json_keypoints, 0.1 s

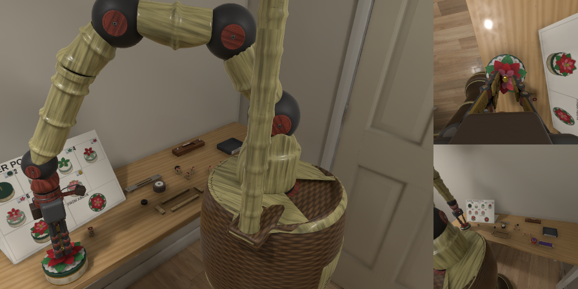R 479 374 900, 0 1 -100, 96 -29 0, 29. Camera -257 674 1612, 50 -73 -47, -81 -58 4
{"arm": {"points": [479.3, 373.1, 1019.5, 455.3, 380.8, 899.6, 502.6, 366.7, 899.4]}}

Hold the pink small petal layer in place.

{"arm": {"points": [479.1, 372.9, 1019.6, 435.7, 386.3, 899.8, 521.4, 360.7, 899.3]}}
